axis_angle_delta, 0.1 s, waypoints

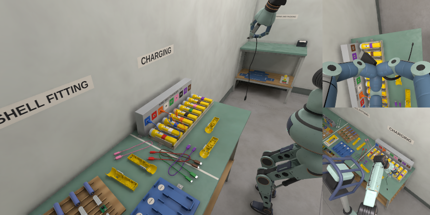R 368 56 497, 36 -30 -88, -67 58 -47, 0, tips 0 -6 131, 8 4 133, -7 4 133. Base. Camera 192 1131 679, 51 -67 -53, -81 -59 -4

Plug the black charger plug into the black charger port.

position: 0.0 0.0 -0.1; thumb: 0.0 0.5 -0.3; index: -1.0 -0.5 -0.8; middle: 1.0 -0.6 -0.8
base: -0.1 0.0 0.0
